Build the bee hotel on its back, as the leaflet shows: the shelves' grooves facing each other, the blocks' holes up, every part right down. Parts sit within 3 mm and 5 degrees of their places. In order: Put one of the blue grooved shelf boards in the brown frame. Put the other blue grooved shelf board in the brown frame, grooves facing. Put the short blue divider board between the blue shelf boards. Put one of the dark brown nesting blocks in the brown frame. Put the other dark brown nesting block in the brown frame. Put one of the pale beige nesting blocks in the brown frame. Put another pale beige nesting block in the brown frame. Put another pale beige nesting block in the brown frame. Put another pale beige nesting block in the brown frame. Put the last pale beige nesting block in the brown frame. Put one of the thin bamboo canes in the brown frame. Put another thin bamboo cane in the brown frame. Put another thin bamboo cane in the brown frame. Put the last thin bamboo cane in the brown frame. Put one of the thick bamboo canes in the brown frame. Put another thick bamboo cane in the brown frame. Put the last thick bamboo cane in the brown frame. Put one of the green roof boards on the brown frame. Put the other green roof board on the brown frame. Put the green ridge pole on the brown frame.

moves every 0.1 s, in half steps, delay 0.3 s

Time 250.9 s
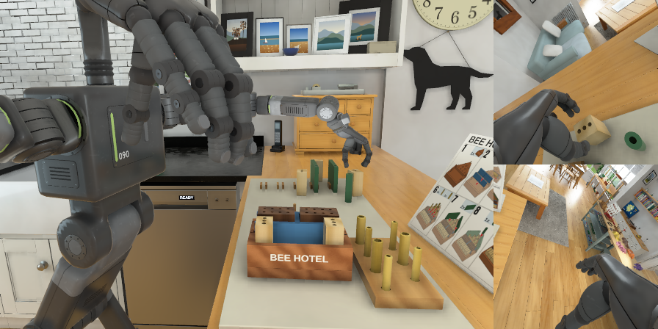C513 R486507315500600500584500446096t515488623i521606624m504606625r487607622l472604602e399500322 L596567538500600500401500485052t515486625i523420625m506420625r490460567l479461560e498514561

hold
L497496497
hold
hold
hold
L498512499
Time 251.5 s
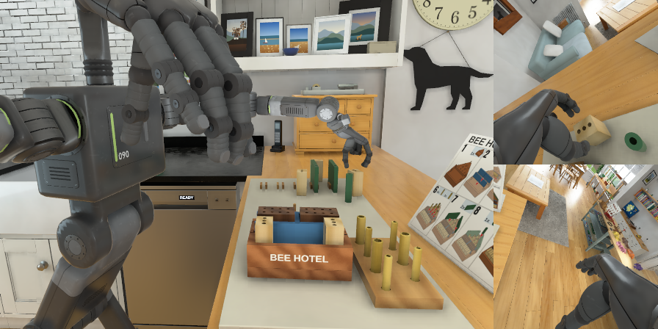C513 R486507315500600500584500446096t515488623i521606624m504606625r487607622l472604602e399500322 L596567537500600500401500484052t515486625i523420625m506420625r490460567l479461560e498514561

L497524501
L497534501
L497530501
L498518499
hold
hold
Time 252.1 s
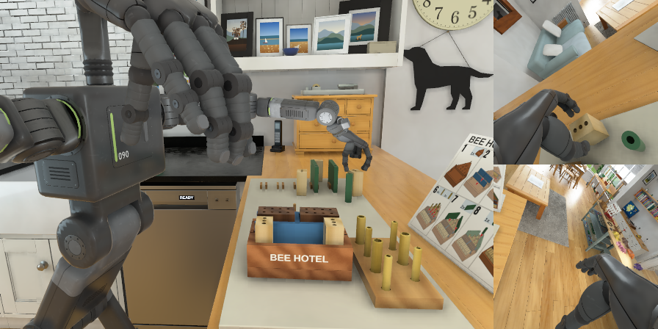C513 R486507315500600500584500446096t515488623i521606624m504606625r487607622l472604602e399500322 L596572537500600500401500484052t515486625i523420625m506420625r490460567l479461560e498516561

L497498501
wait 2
Lt501490500i498508501m498507500
Lt502482500i498510501m497512501
Li498511501m498512501
Li499511500m500512500
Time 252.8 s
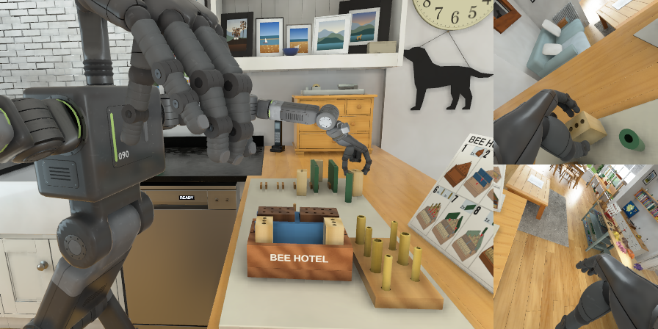C513 R486507315500600500584500446096t515488623i521606624m504606625r487607622l472604602e399500322 L596574537500600500401500484049t515485625i523421625m506421625r490460567l479461560e498516561

Lt501489498i499514498m500514498
Lt502483496i500515497m500514497
Lt502477494
Lt501473493
Lt500469492
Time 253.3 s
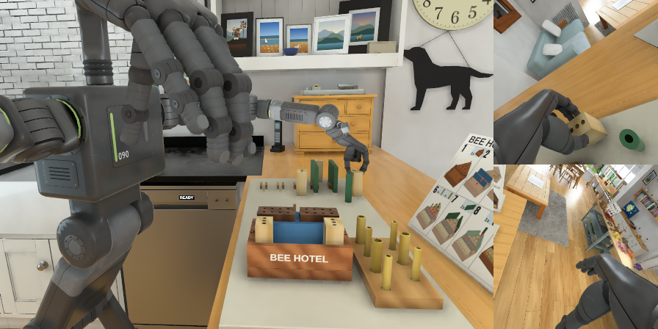C513 R486507315500600500584500446096t515488623i521606624m504606625r487607622l472604602e399500322 L596574537500600500401500484030t517478626i521432627m503433627r490460567l479461560e498516561

Lt499466490
hold
hold
L500480500
L500458500
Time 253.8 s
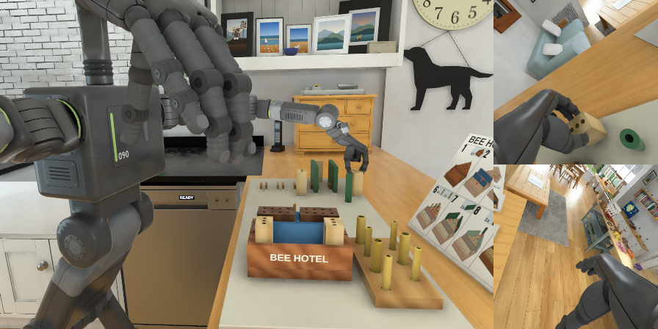C513 R486507315500600500584500446096t515488623i521606624m504606625r487607622l472604602e399500322 L596574537500600500401500484029t517475626i522430627m503431628r490460567l479461560e498516561

L500424500
L496400499
L494382494e499458497
L488380485
L474402459499502502500
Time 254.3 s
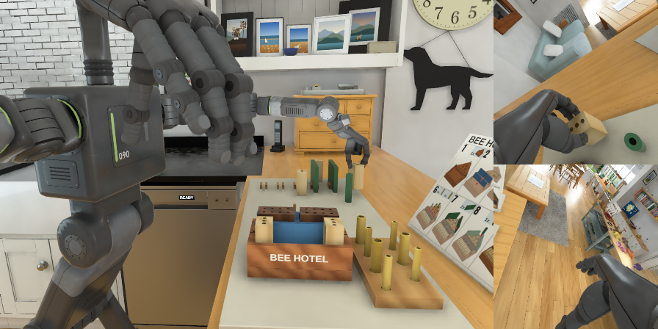C513 R486507315499600500584500446096t515488623i521606624m504606625r487607622l472604602e399500322 L596562537500600500401500484029t517474626i522430627m503430628r490460567l479461560e497513561

L459426430499506502500
L446458407500508500500
L442482401500508500500
L440496396500508500500e504492495
L438498393500508500500e508486488
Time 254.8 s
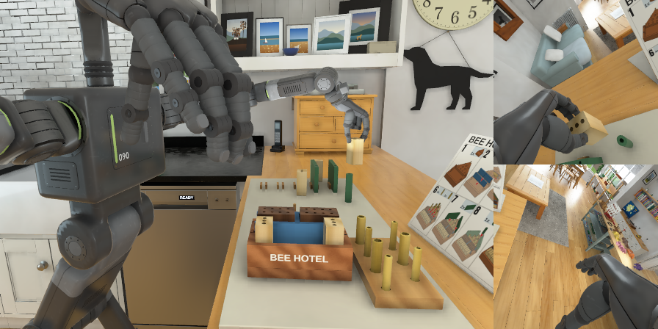C513 R486507315500600500584500446096t515488623i521606624m504606625r487607622l472604602e399500322 L589541525500600500401500487029t517474626i522430627m503430628r490460567l479461560e497506561

L438498393500508500500
L438498395499508502500
L436498392499510502500
L438498395499510502500
L438498395500508500500e525484460
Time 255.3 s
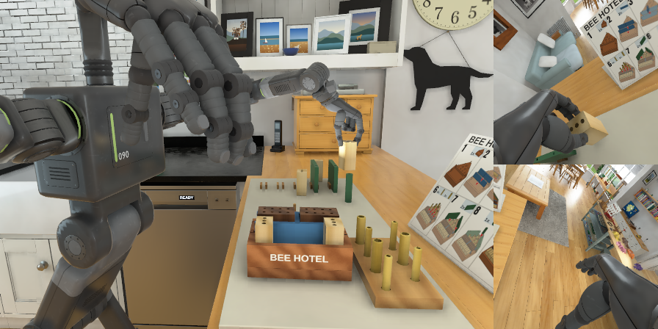C513 R486507315500600500584500446096t515488623i521606624m504606625r487607622l472604602e399500322 L574541497500600500400500494029t516474626i522430627m503430628r490460567l479461560e499504558

L438498395500508500500
L438496393500508500500
L440496396499508502500
L440498396500508500500e530484434
L438498395500508500500e529482425
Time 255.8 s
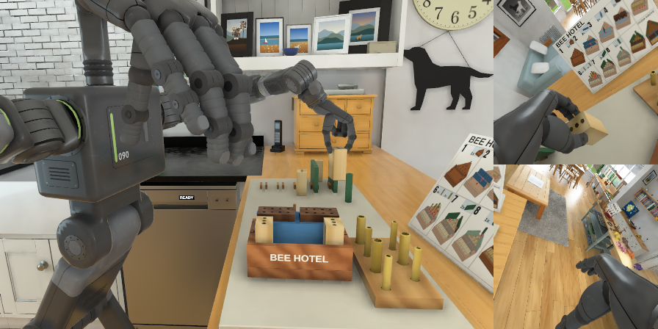C513 R486507315500600500584500446096t515488623i521606624m504606625r487607622l472604602e399500322 L560541474500600500400500501029t516474626i522430627m503430628r490460567l479461560e505501547

L438498395500510500500e526482420
L438498395499510502500e523486417
L438498395499508502500e520486407
L440500396498508499500e515484405
L439500398498508499500
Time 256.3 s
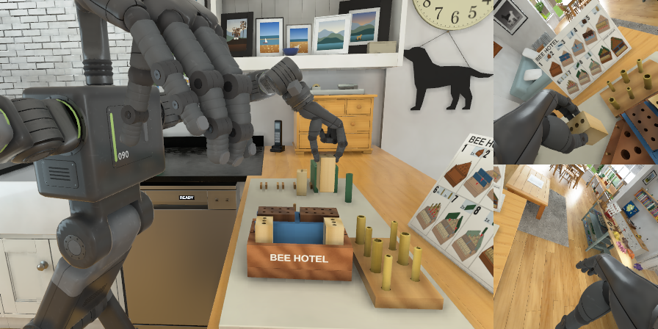C513 R486507315500600500584500446096t515488623i521606624m504606625r487607622l472604602e399500322 L546541448500600501400500508029t516474626i522430627m503430628r490460567l479461560e512497529

L438502399498508499500
L441502403500508500500
L447502411500508500500
L459502430
L471504456498504499500
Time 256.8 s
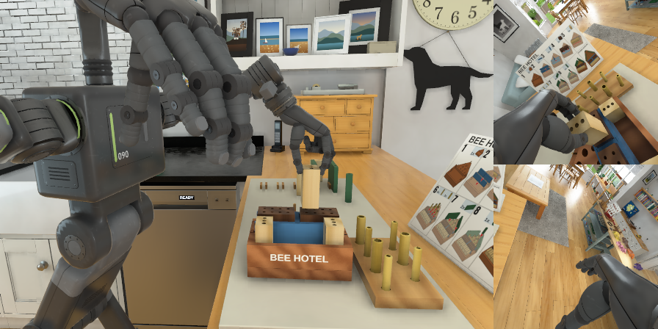C513 R486507315500600500584500446096t515488623i521606624m504606625r487607622l472604602e399500322 L532542422500600500401500515029t516474626i522430627m503430628r490460567l479461560e514495506

L486504480
hold
L499498504
hold
hold
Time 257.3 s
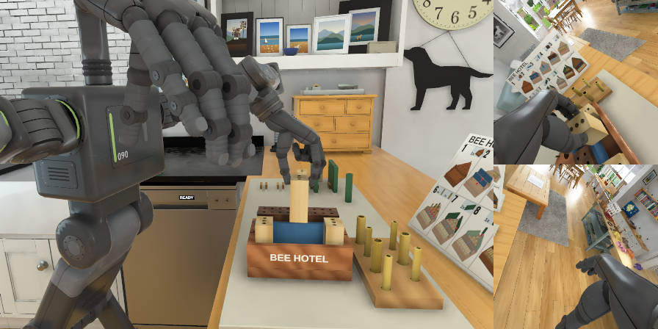C513 R486507315500600500584500446096t515488623i521606624m504606625r487607622l472604602e399500322 L526543411500600500402500518029t516474626i522430627m503430628r490460567l479461560e514495495

hold
hold
hold
L500498506
Le498492499
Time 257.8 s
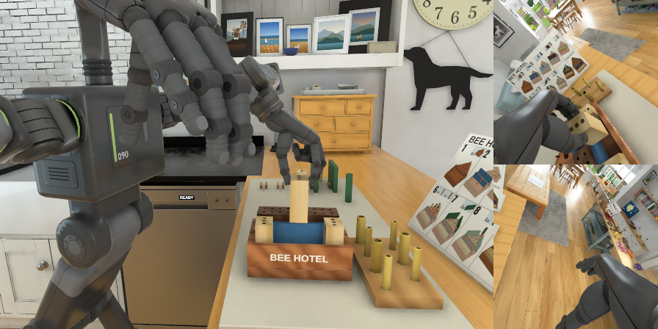C513 R486507315500600500584500446096t515488623i521606624m504606625r487607622l472604602e399500322 L526543411500600500402500518029t516474626i522430627m503430628r490460567l479461560e514495495

hold
hold
hold
hold
L499498504503498499500
L497500503505496498500
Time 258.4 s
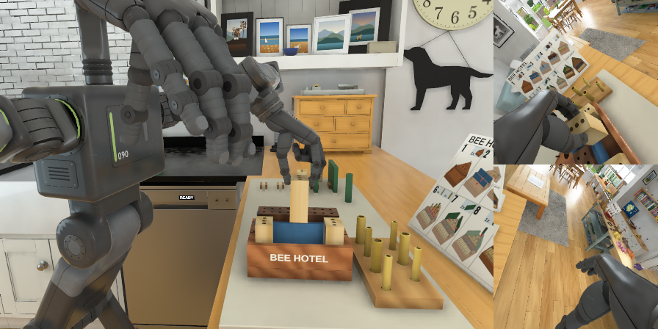C513 R486507315500600500584500446096t515488623i521606624m504606625r487607622l472604602e399500322 L526543412500600500402500518029t516474626i522430627m503430628r490460567l479461560e513494495

L497502501506496496500
L497506501
L499510504501498498500
L499512504
L499512504
L499510504
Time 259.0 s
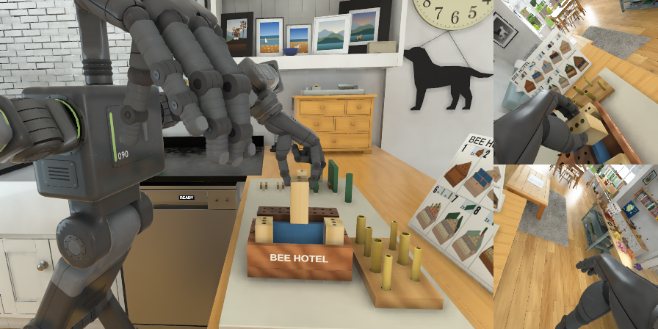C513 R486507315500600500584500446096t515488623i521606624m504606625r487607622l472604602e399500322 L526545412502600503401502515029t516474626i522430627m503430628r490460567l479461560e513494493

L497510503
L499510504
L499510502
L499510502
L499510504
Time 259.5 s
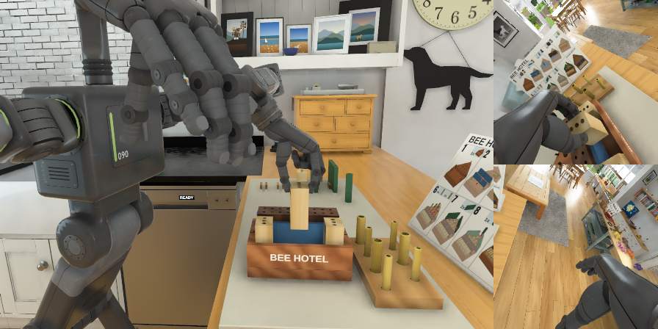C513 R486507315500600500584500446096t515488623i521606624m504606625r487607622l472604602e399500322 L526548412502600503401502515029t516474626i522430627m503430628r490460567l479461560e514496493

L499510504
L498510506
L498510506
L498510506
L499510504
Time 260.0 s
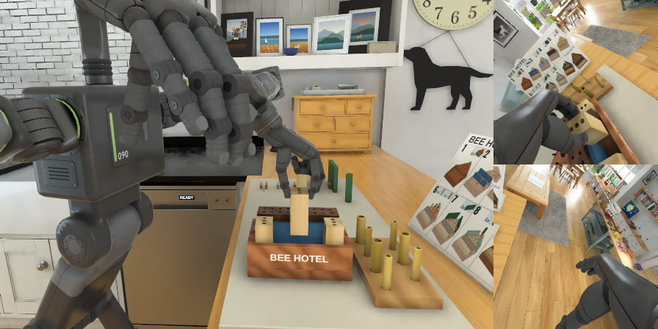C513 R486507315500600500584500446096t515488623i521606624m504606625r487607622l472604602e399500322 L526551412502600503401502515029t516474626i522430627m503430628r490460567l479461560e514498493

L499510504
L499510504
L499510504
L499510504
L499510504
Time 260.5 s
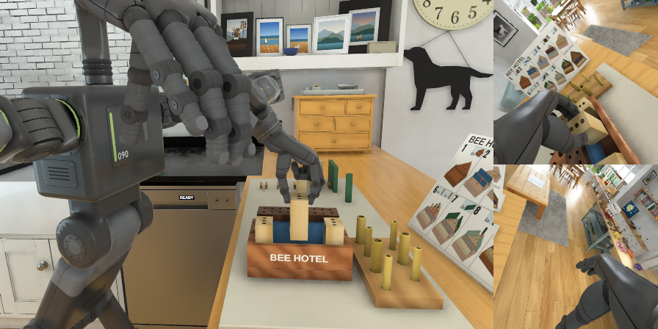C513 R486507315500600500584500446096t515488623i521606624m504606625r487607622l472604602e399500322 L526554412502600503401502515029t516474626i522430627m503430628r490460567l479461560e514500493

L499510502
L499510502
L497510501
L497510503
L497510501
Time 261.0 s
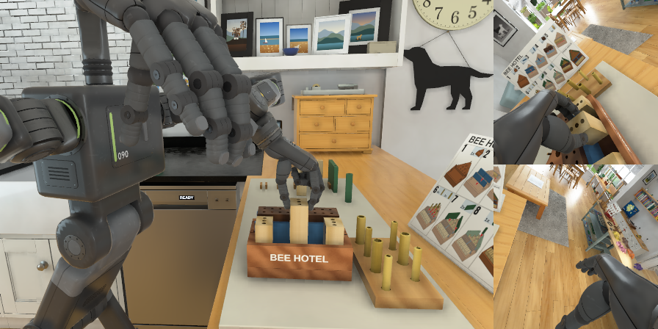C513 R486507315500600500584500446096t515488623i521606624m504606625r487607622l472604602e399500322 L526557412502600503401502515029t516474626i522430627m503430628r490460567l479461560e515501493

L499510502
L499510502e498500493
L499510504
L499510504
L499510504
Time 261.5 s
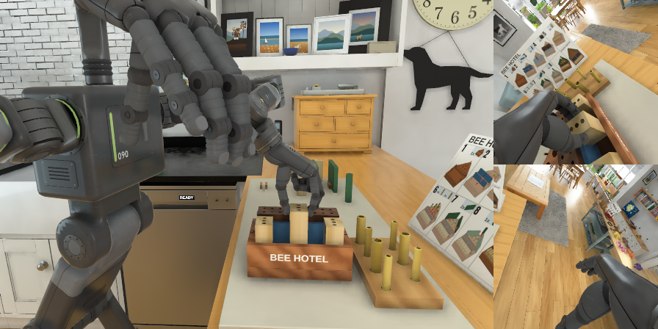C513 R486507315500600500584500446096t515488623i521606624m504606625r487607622l472604602e399500322 L526560412502600503401502515029t516474626i522430627m503430628r490460567l479461560e515503493

L499510504
L499510504
L499510502
L499510502
L499510502
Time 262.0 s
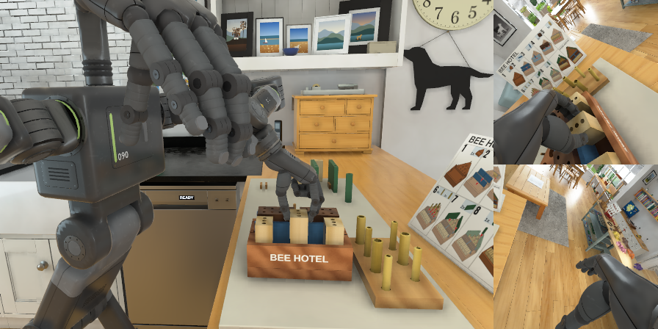C513 R486507315500600500584500446096t515488623i521606624m504606625r487607622l472604602e399500322 L526563412502600503401502515029t516474626i522430627m503430628r490460567l479461560e515504492

L497510503
L497510503
L497510503
hold
hold
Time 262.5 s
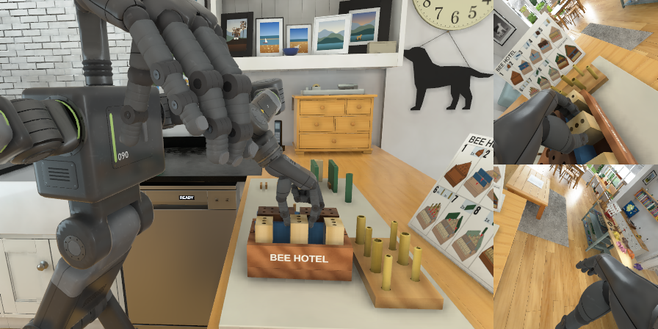C513 R486507315500600500584500446096t515488623i521606624m504606625r487607622l472604602e399500322 L526566412502600503401502515029t516474626i522430627m503430628r490460567l479461560e515506492

L499500502t497494498i500513497m501512496
L499498502t498498499i500506499m500506498
Lt500499500i500499500m500499500
Lt501497500
Lt501498500i500496500m500496501
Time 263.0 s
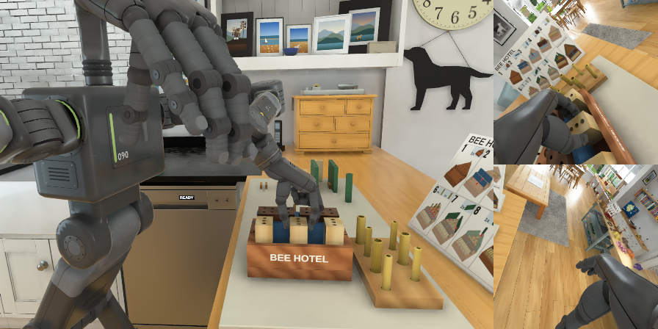C513 R486507315500600500584500446096t515488623i521606624m504606625r487607622l472604602e399500322 L526567412502600503401502515031t515478626i522432627m503432628r490460567l479461560e515506492

Lt501500500i499497500m500497500
Lt500503500i499496500m499496500
L499496502t500507498i501494499m501494498
L499480502t499510498i502492498m502492497
L501462509i502494499m503494498
L506460543t499504500i501497500m502497499e503474539
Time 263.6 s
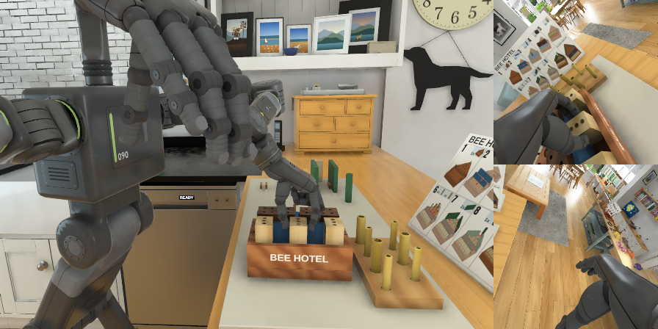C513 R486507315500600500584500446096t515488623i521606624m504606625r487607622l472604602e399500322 L526567412502600503401502515040t516480626i521424627m503425628r490460567l479461560e515506492

L512472581i501500500e507476577
L518484610499502502500
L522490623
L523492625
L521494624500502500500e481500629
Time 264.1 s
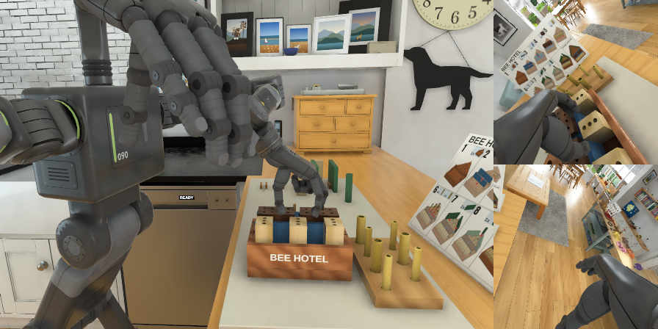C513 R486507315500600500584500446096t515488623i521606624m504606625r487607622l472604602e399500322 L527561421502600503401502515053t515487625i523419626m506419626r490460567l479461560e516502505

L520496624m501501500e471500630
L520498622e461502626
L521498624499500502500
L521498626
L520498628499502502500
